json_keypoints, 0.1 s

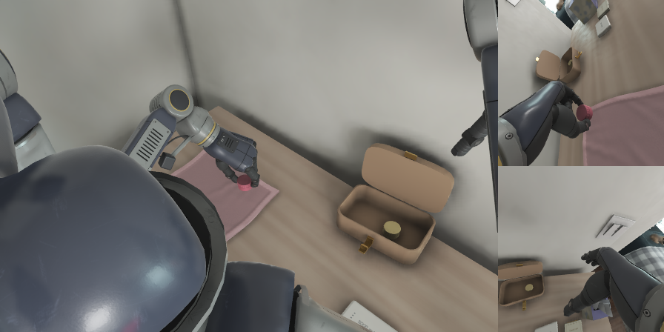R 524 -281 393, 9 20 -98, 85 -53 -3, 96, tips 15 -12 123, 21 106 124, 4 106 125, -13 107 122, -28 104 102. L 440 139 84, 21 5 -98, -40 92 -4, 16, tips 15 -25 124, 15 -69 125, 6 -45 63, -10 -43 55, -22 -42 50. Camera 73 -355 732, 44 56 -70, 73 -68 -9
{"right": {"points": [512.9, -304.5, 510.4, 474.6, -250.3, 394.8, 573.1, -311.5, 391.7], "thumb": [14.9, -12.0, 123.1], "index": [21.1, 105.6, 124.2], "middle": [3.9, 106.3, 125.3], "ring": [-12.6, 106.7, 121.6], "little": [-28.2, 104.3, 102.2]}, "left": {"points": [414.4, 132.5, 201.2, 432.6, 155.4, 83.4, 446.9, 122.2, 84.7], "thumb": [14.9, -25.4, 124.0], "index": [15.5, -68.6, 125.0], "middle": [6.4, -44.6, 63.0], "ring": [-10.1, -43.3, 55.5], "little": [-22.1, -42.0, 50.5]}}

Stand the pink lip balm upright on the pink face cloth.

{"right": {"points": [512.9, -304.6, 510.3, 474.7, -250.5, 394.7, 573.2, -311.7, 391.7]}, "left": {"points": [388.8, 177.1, 194.2, 410.0, 191.0, 76.4, 417.0, 171.0, 77.2], "thumb": [15.9, -38.0, 121.1], "index": [16.8, -55.8, 121.9], "middle": [6.4, -44.6, 62.9], "ring": [-10.4, -42.7, 55.6], "little": [-21.7, -42.0, 50.4]}}
